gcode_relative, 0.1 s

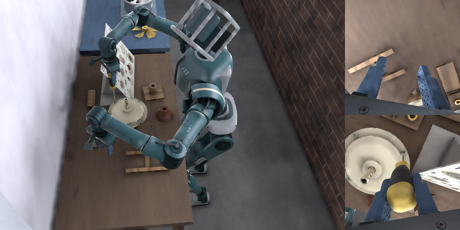R 472 -34 268, 0 1 -100, 60 -80 -1, 29. L 456 391 281, 0 -1 -100, 81 -58 1, 46. Base. Camera 221 1126 1371, -3 -64 -76, -100 1 3

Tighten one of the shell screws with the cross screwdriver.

T1 G91 G1 X0.0 Y0.0 Z0.0 A0.0 B0.0 C0.0 S0.0
